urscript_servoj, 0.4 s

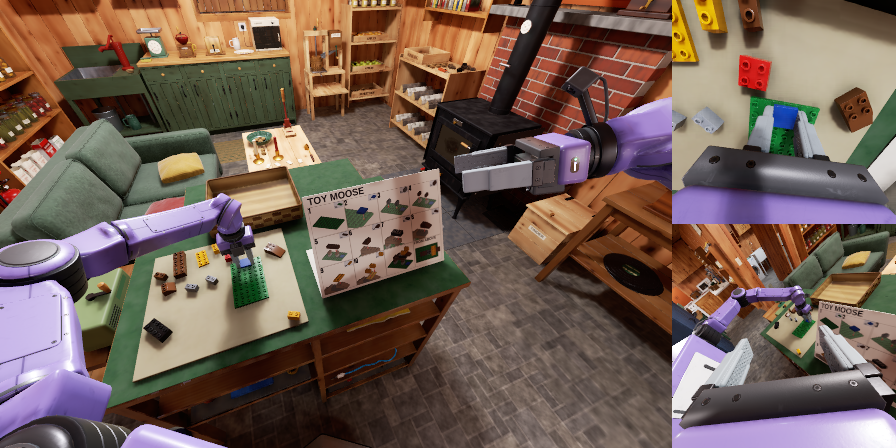R joints 113 60 88 98 141 72 -60, 489 -105 1314, -1 94 -33, 95 -10 -30, 94. L joints 91 60 67 81 71 81 31, 543 404 883, 0 0 -100, 55 -83 0, 31. Torso joints 802. Base. Camera 129 17 1522, 70 15 -70, 21 -98 0
servoj([1.9708, 1.0481, 1.5394, 1.7080, 2.4543, 1.2588, -1.0410]) # right
rq_move(0) # right
servoj([1.5960, 1.0458, 1.1701, 1.4152, 1.2358, 1.4164, 0.5355]) # left
rq_move(172) # left
set_torso([0.802])
set_base([0.000, 0.000, 0.0000])

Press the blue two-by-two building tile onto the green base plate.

servoj([1.9717, 1.0466, 1.5395, 1.7077, 2.4541, 1.2579, -1.0388]) # right
servoj([1.5927, 1.0484, 1.1688, 1.4163, 1.2384, 1.4095, 0.5355]) # left
rq_move(255) # left
set_base([0.000, 0.000, 0.0003])
